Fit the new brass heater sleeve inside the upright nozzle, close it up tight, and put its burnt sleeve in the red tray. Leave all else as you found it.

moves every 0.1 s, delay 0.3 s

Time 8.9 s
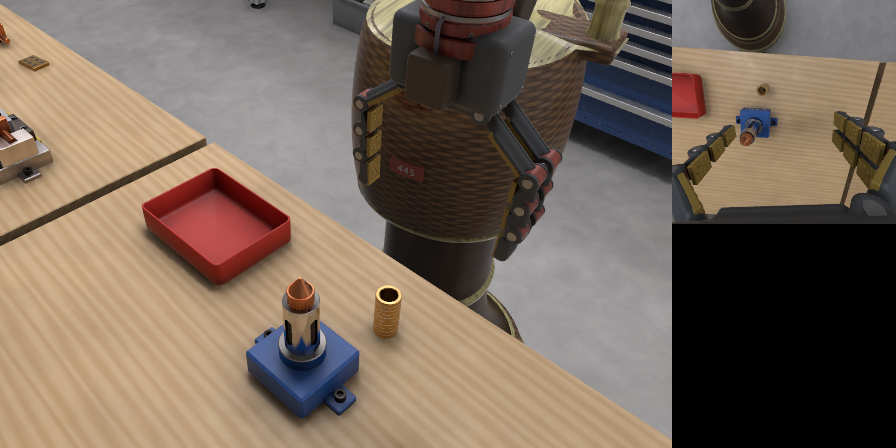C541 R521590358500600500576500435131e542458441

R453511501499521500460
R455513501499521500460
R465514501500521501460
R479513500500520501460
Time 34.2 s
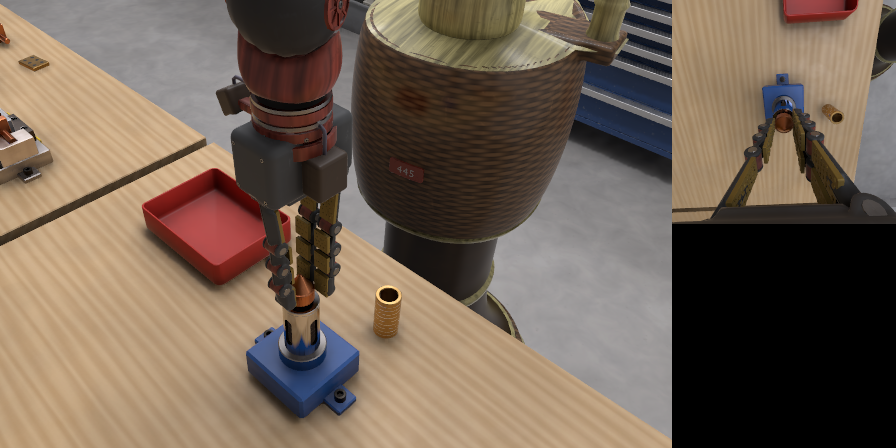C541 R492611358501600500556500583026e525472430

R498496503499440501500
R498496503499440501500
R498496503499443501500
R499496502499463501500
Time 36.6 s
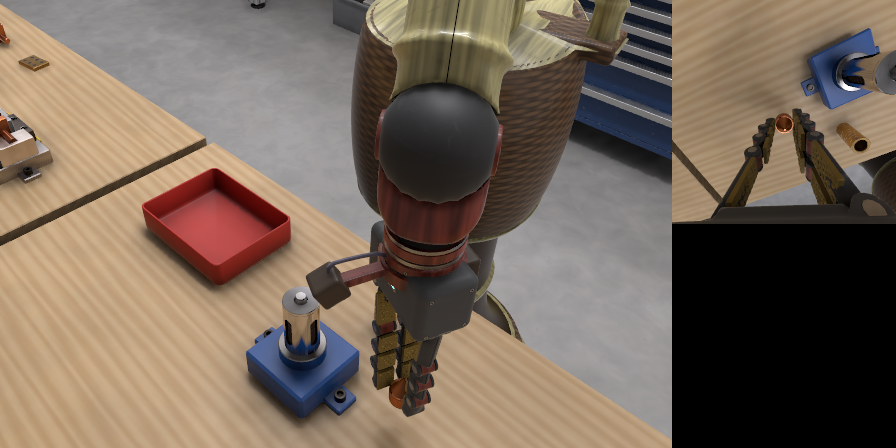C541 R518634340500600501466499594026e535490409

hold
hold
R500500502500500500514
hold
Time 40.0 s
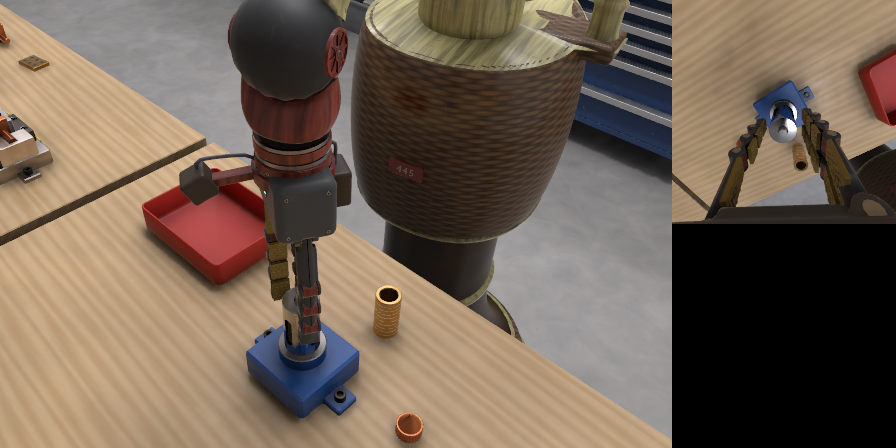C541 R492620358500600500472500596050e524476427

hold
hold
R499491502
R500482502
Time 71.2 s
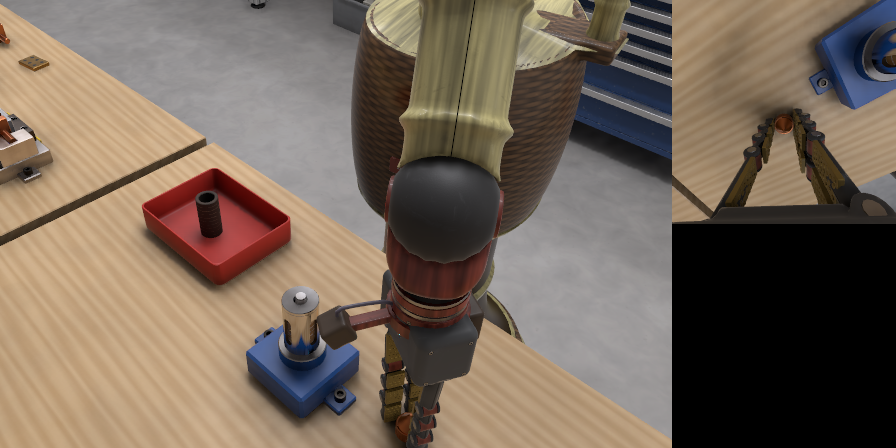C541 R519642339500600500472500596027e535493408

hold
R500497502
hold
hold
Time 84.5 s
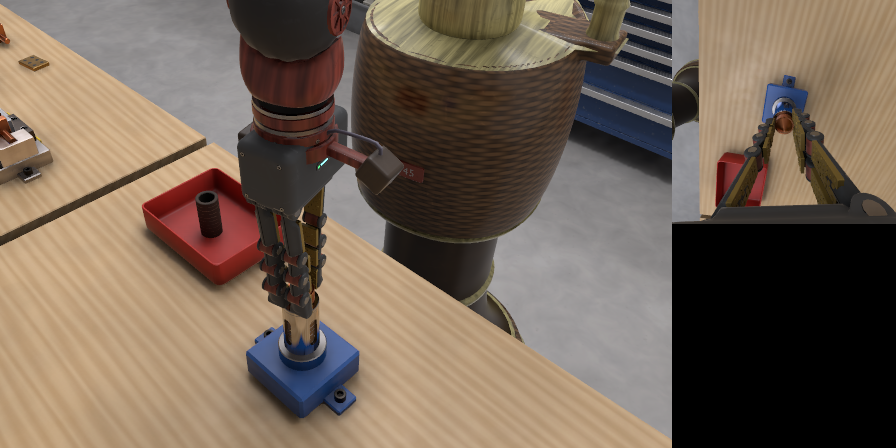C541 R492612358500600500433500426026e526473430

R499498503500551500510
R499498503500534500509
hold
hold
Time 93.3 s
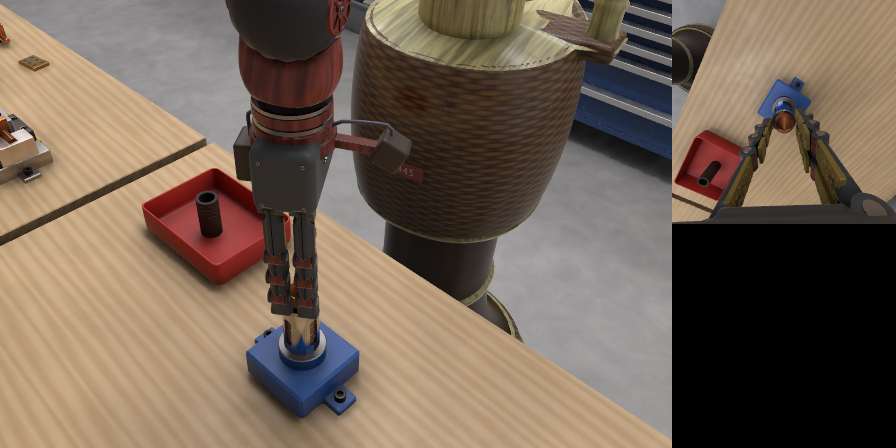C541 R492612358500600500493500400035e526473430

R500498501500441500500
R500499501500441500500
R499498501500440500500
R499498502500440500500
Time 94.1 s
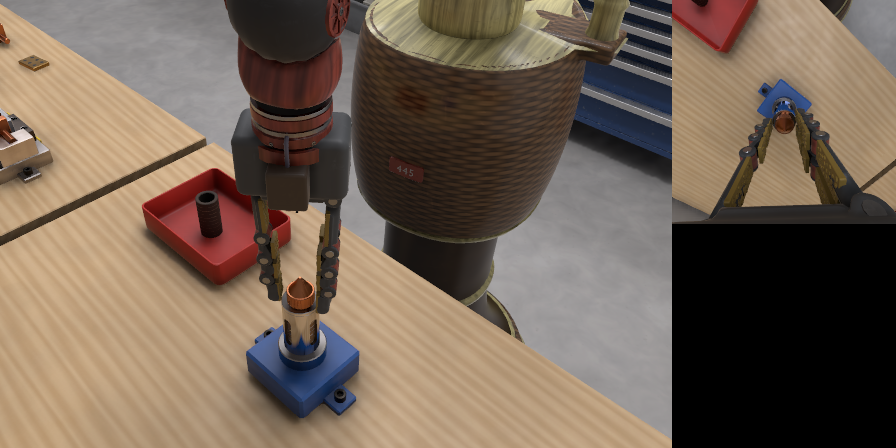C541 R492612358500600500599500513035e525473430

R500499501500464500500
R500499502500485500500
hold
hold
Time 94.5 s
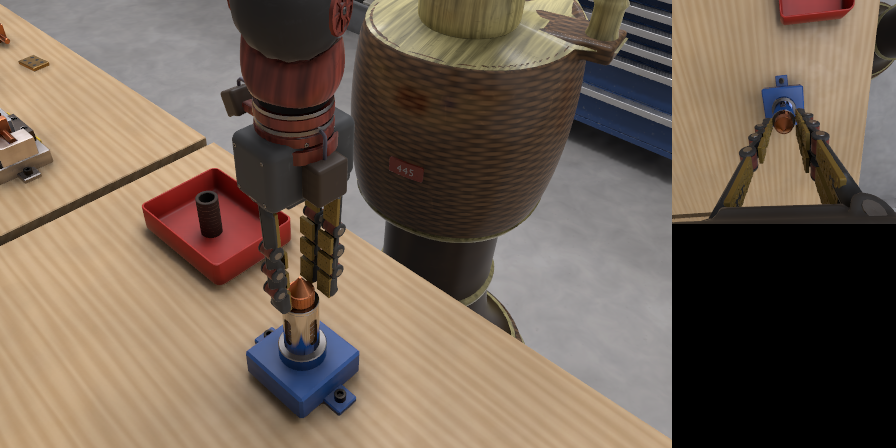C541 R492612358500600500566500575035e526473430

hold
R500498502500504500500
R500498502500523499500
R500498502500545499500
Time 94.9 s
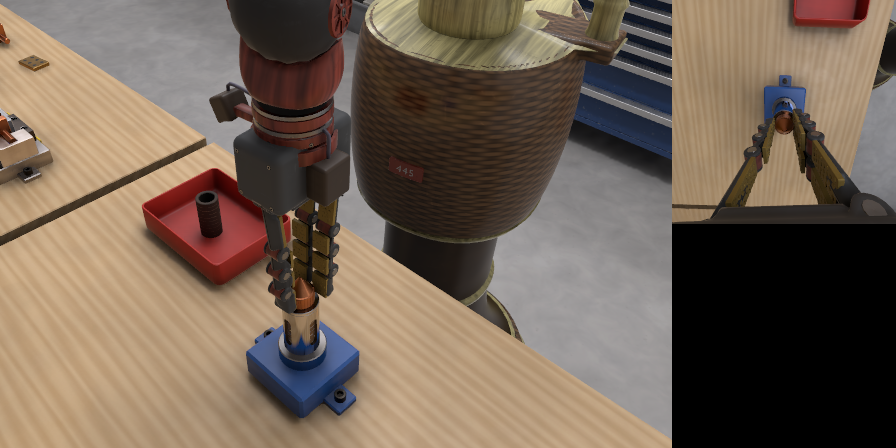C541 R491612358500600500564500577026e526473430

R500498502500557499500
R500498502500559500500
R500498501500559500500
R500498501500559499500
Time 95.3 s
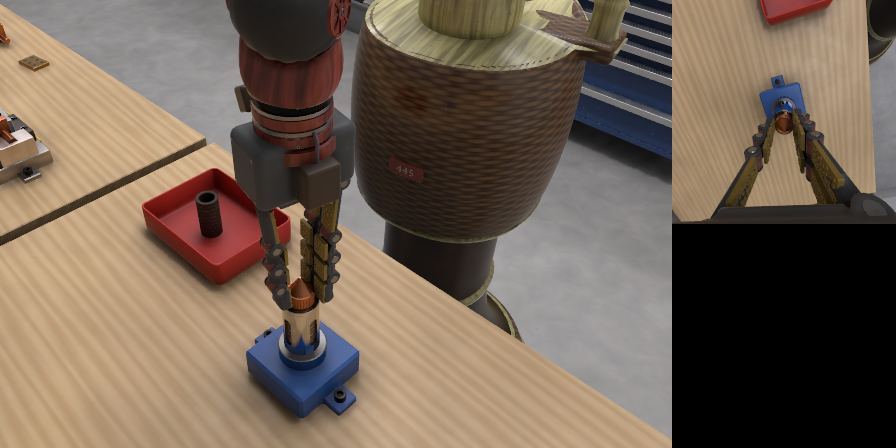C541 R492612358500600500593500536026e526473430

R500498501500559499500
R500498501500559499500
R499498501499559500500
R499498501499560500500
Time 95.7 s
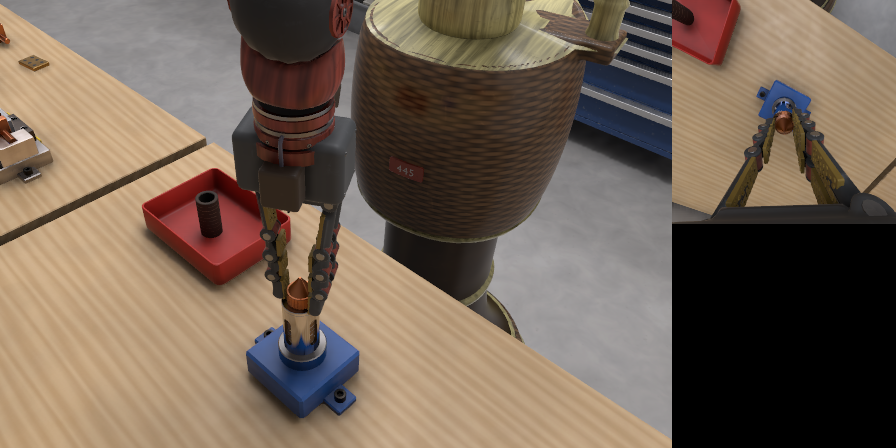C541 R492612358500600500590500456026e526473430

R499498501499560500500
R499498501500559500500
R499498502500559500500
R498498502499559500500
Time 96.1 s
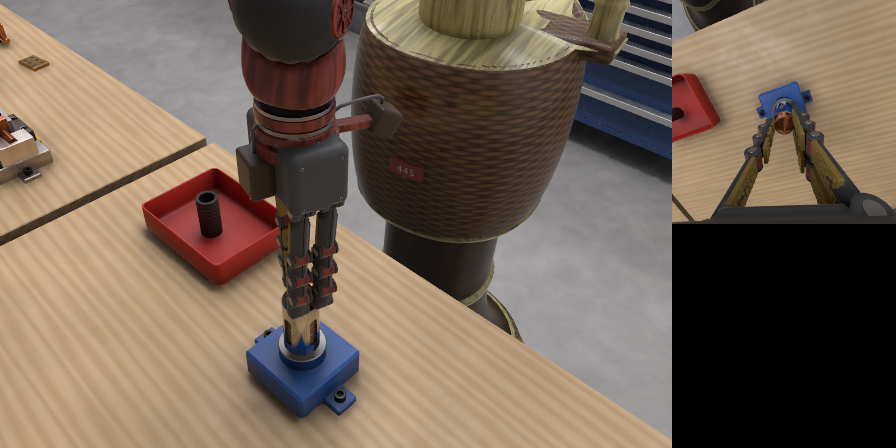C541 R492612358500600500528500404026e526473430

R498498502500559500500
R498498502500557500500
R498498502500548500500
R498498503500537500500
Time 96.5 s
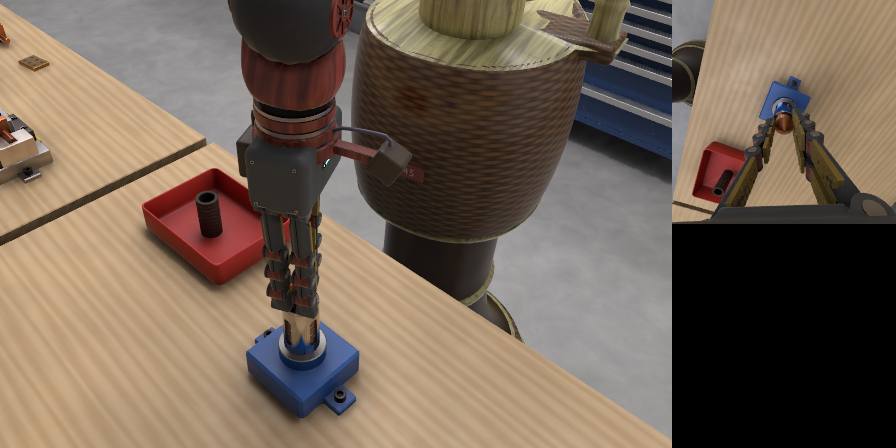C541 R492612358500600500449500414026e525473430

R499498503500528500500
R499498503500522500500
R499498503500518500500
R499498502501516500500
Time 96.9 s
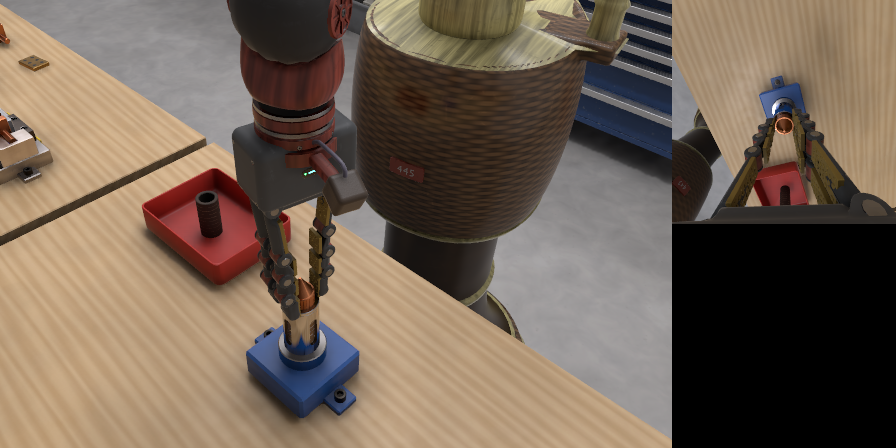C541 R492612358500600500413500451026e525473430

R499498502501510500500
hold
hold
R499498502500501501514
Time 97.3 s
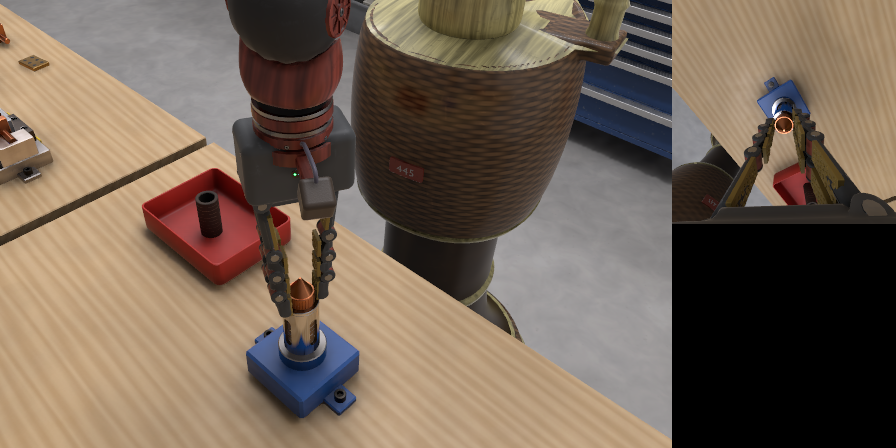C541 R492612358500600500404500473026e525473430

hold
R499498502500500500500
hold
hold
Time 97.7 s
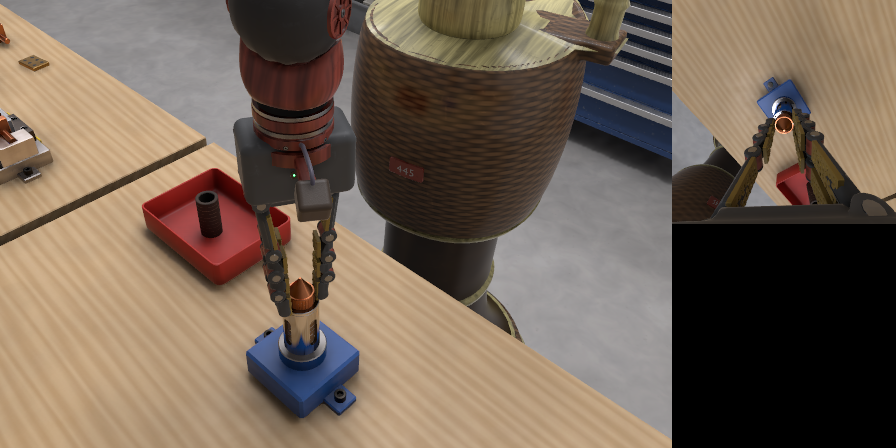C541 R492612358500600500403500475026e525473430

hold
hold
hold
hold
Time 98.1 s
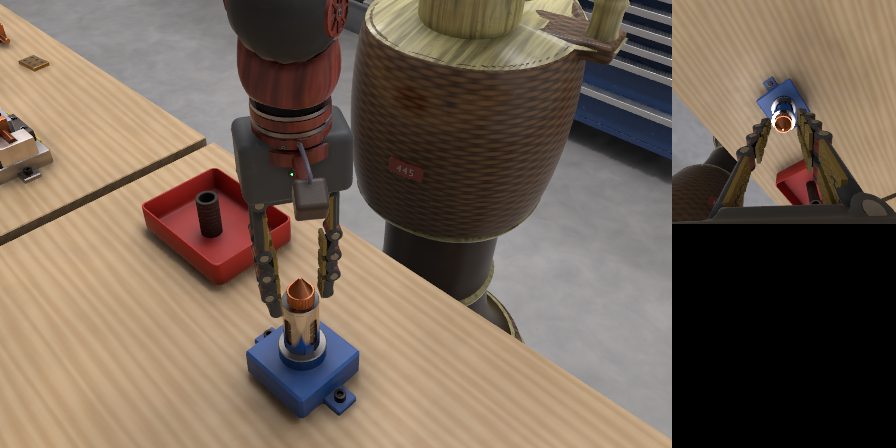C541 R491612358500600500403500475040e525473430

R500492502499500500540
R500484502499500500540
R500471502500500500540
R501463504500500500540
R504458511500500500540
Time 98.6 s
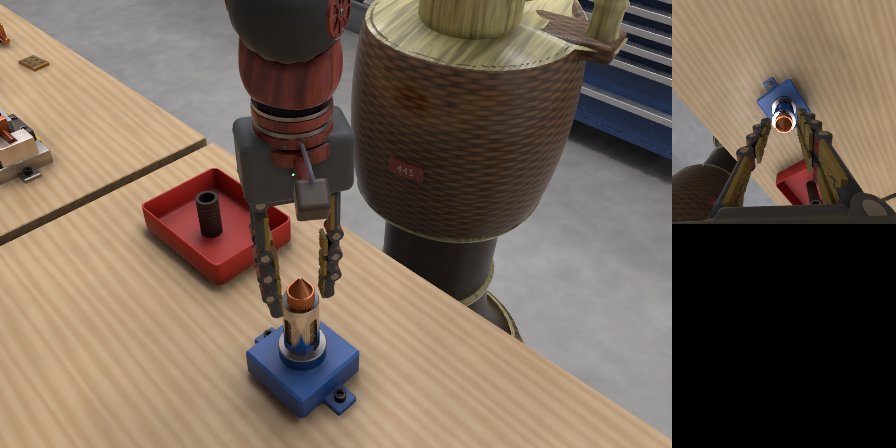C541 R492611358500600500403500475040e526472432

R509459520500500500540
R512463527500500500540
R513468530500500500540
R511477525501500499540
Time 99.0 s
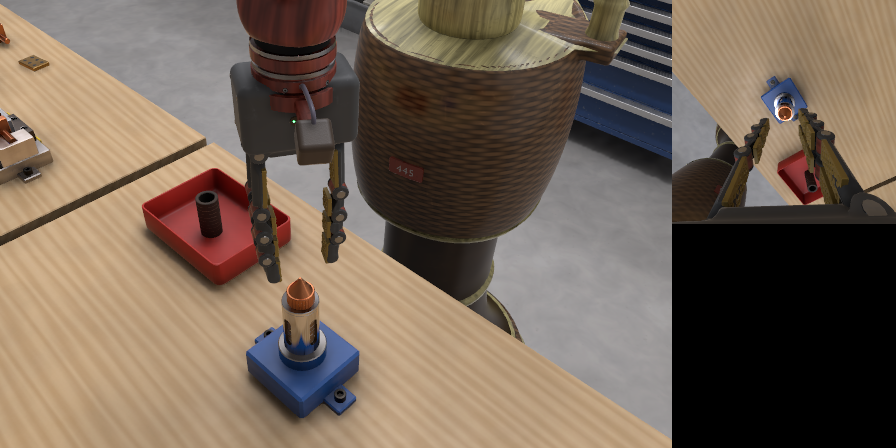C541 R493597360500600499403500475051e530464441

R507485517501500499537
R503494508
hold
hold
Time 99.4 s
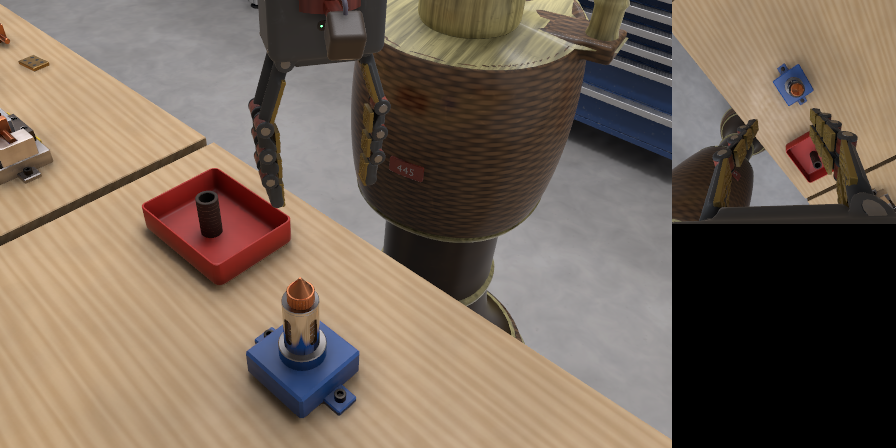C541 R498585371500600499403500475086e535458451

hold
hold
hold
hold
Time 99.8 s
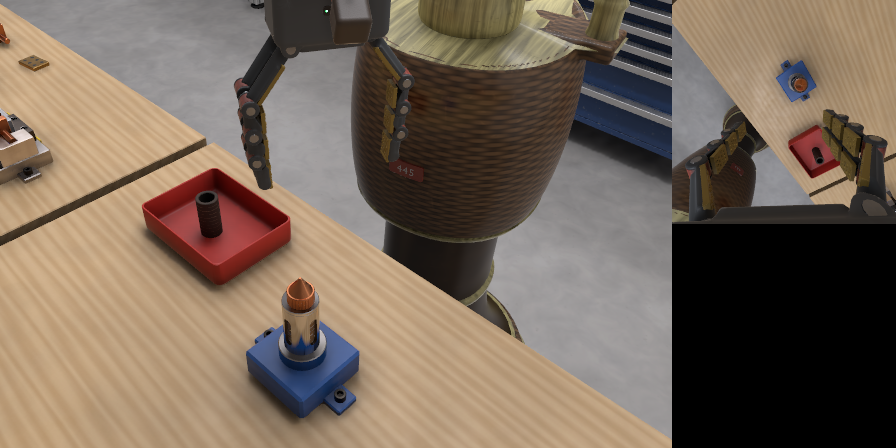C541 R498585371500600500403500475110e536458452

hold
hold
hold
hold
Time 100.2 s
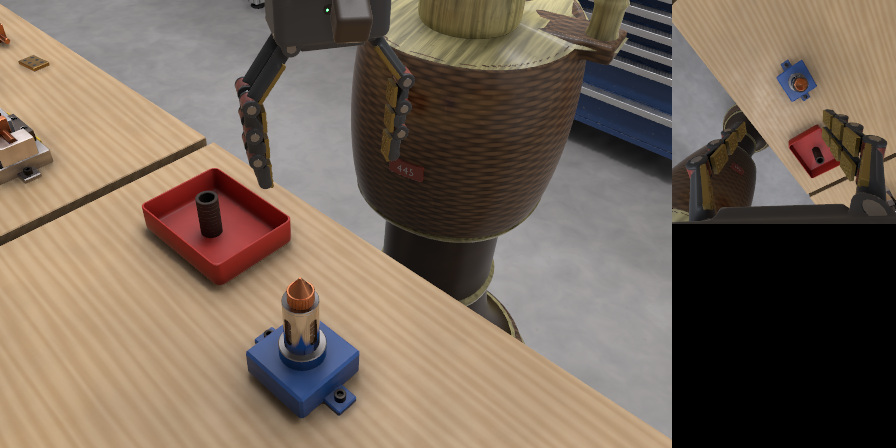C541 R498585372500600500403500475110e536457452

hold
hold
hold
hold
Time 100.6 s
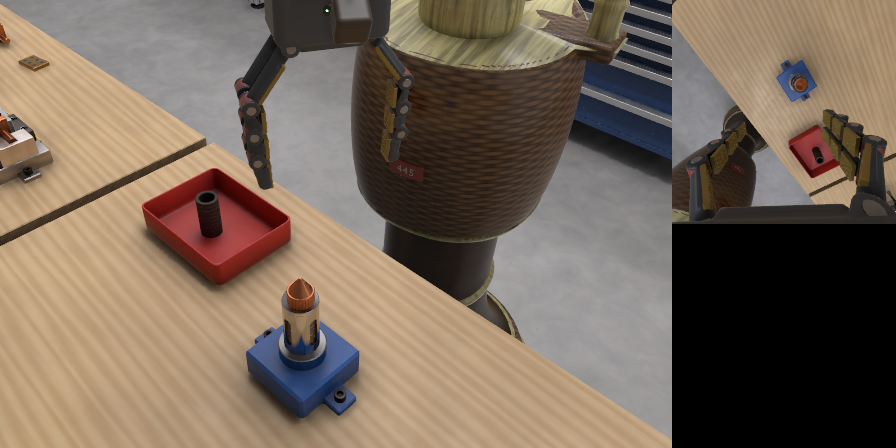C541 R498585371500600500403500475110e536458452

hold
hold
hold
hold
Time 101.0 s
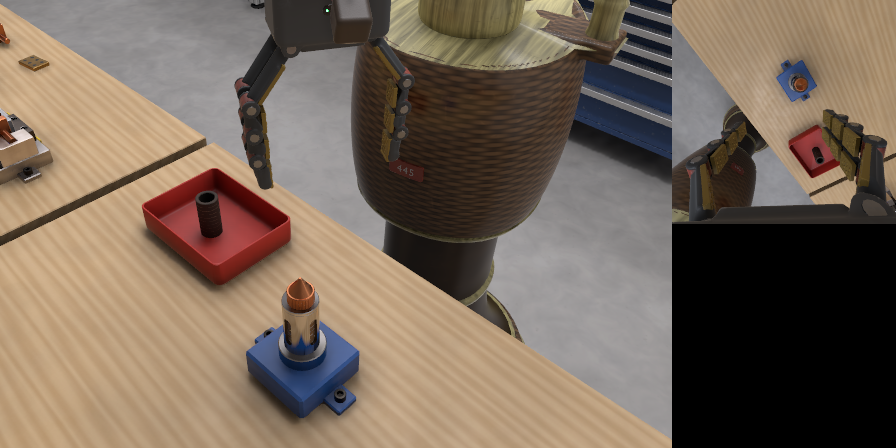C541 R498585372500600500403500475110e536458452

done
